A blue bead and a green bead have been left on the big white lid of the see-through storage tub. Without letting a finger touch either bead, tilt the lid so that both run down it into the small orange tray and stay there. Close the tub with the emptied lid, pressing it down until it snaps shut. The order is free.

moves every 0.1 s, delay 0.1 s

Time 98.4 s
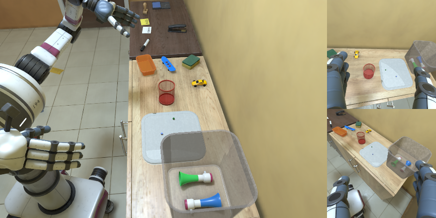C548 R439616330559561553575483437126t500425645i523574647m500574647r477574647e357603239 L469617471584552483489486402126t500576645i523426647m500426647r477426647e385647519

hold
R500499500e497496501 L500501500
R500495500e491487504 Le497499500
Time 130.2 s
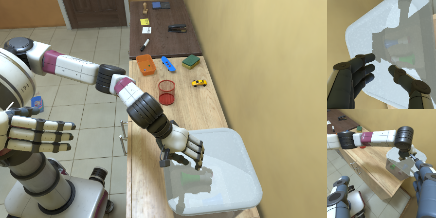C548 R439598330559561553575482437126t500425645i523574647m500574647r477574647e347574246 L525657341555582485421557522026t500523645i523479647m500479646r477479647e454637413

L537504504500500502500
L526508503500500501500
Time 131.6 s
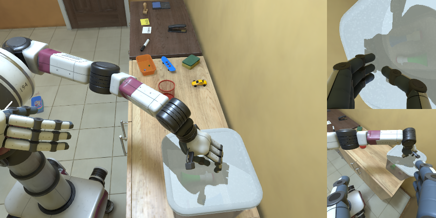C548 R438597331559560553575482437126t500425645i523574647m500574647r477574647e347574246 L539666343552584485419554523011t500508638i523479647m500479646r477479647e453630405

Lt500531510
Lt500536511
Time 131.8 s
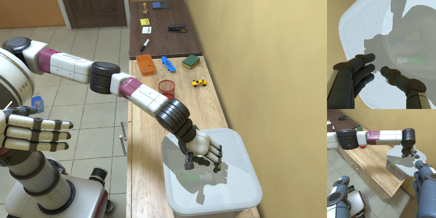C548 R438597331559560553575482437126t500425645i523574647m500574647r477574647e347574246 L539667343552584485419554523010t500507638i523479647m500479646r477479647e453630406

Lt500540511
Lt500543511
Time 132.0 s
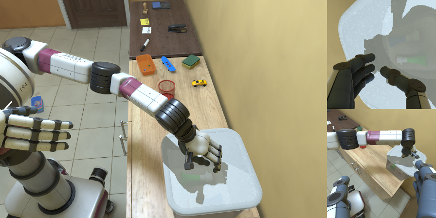C548 R438597331559560553575482437126t500425645i523574647m500574647r477574647e347574246 L538667343552584485419554523009t500507638i523479647m500479646r477479647e453630406

Lt500546510
L505520499t500547509
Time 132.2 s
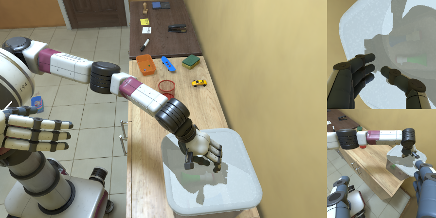C548 R438597331559560553575482437126t500425645i523574647m500574647r477574647e347574246 L539667343552584485419554523011t500508639i523479647m500479646r477479647e453630406

L507517498t500548508
L510512498500499500500t500549506
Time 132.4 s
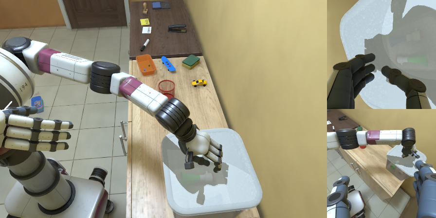C548 R438597331559560553575482437126t500425645i523574647m500574647r477574647e347574246 L539666343552584485419554523012t500510640i523479647m500479646r477479647e453630406

L513505497500499498500t500547505
L515498497500500497500
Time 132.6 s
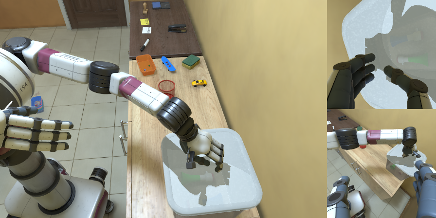C548 R438597331559560553575482437126t500425645i523574647m500574647r477574647e347574246 L540665343552584485419554522019t500516642i523479647m500479646r477479647e452628404

L515492496499500497500
L512486497t500530502
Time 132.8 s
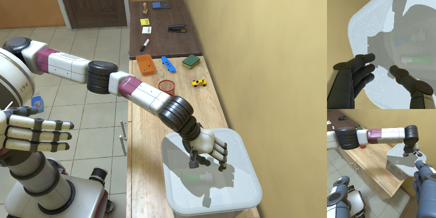C548 R438598331559560553575482437126t500425645i523574647m500574647r477574647e347574246 L543662342554583485420556522031t500529645i523479647m500479646r477479647e451625401

L507480499500499498500t500520501
L500475500500500498500t500525495i500485500m500484500r500485500
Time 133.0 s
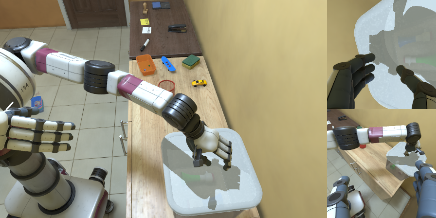C548 R439598330559561553575483437126t500425645i523574647m500574647r477574647e347574246 L545659342555582485421557522047t500544647i523479647m500479646r477479647e449621397

L493473501t500507497i500476500m500476500r500476500
L488475504t500503498i500472500m500471500r500472500
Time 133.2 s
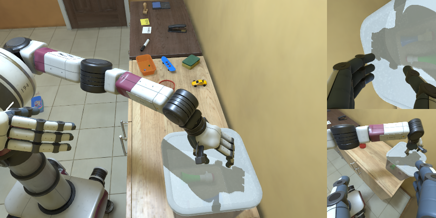C548 R439598330559561553575483437126t500425645i523574647m500574647r477574647e347574246 L545654341556581485422558522061t500556647i523477647m500477647r477477647e449618397

L485477505t500503500i500470500m500470500r500470500
L483478505t500511501i500473500m500470500r500473500e508503522
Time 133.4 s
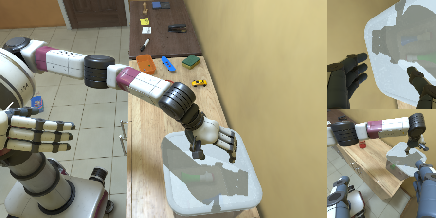C548 R439598330559560553575482437126t500425645i523574647m500574647r477574647e347574246 L544650342556581485422559522079t500561644i523464647m500464647r477464647e451618402

L482480504t500513501i500476499m500476499r500476499
L485484504t500511501r500485499
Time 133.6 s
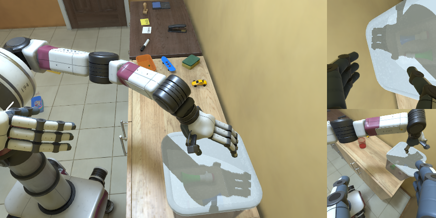C548 R439598330559561553575483437126t500425645i523574647m500574647r477574647e347574246 L539644343557581485422559522104t500564645i523442648m500441648r477442648e453619407

L490489503t500505500i500491499m500493499r500491499
L494493502t500504500
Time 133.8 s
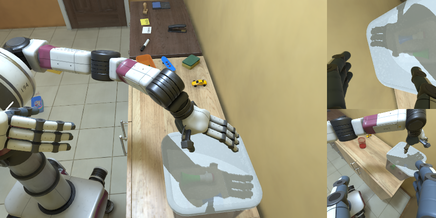C548 R439598330559560553575483437126t500425645i523574647m500574647r477574647e347574246 L536640344557581484422559522125t500572645i523429647m500429647r477429647e454619410

Lt500502499i500499500
hold
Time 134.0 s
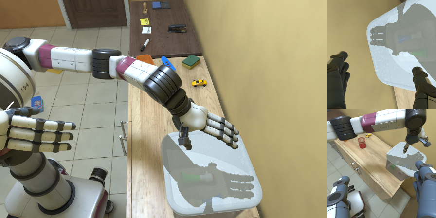C548 R439598330559561553575483437126t500425645i523574647m500574647r477574647e347574246 L535638345557581484422559522126t500574646i523426647m500426646r477426646e455619412

hold
hold
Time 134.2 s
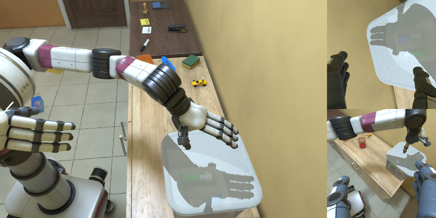C548 R439598330559561553575483437126t500425645i523574647m500574647r477574647e347574246 L534638345556581485422559522126t500575645i523426647m500426646r477426646e455619412

hold
hold
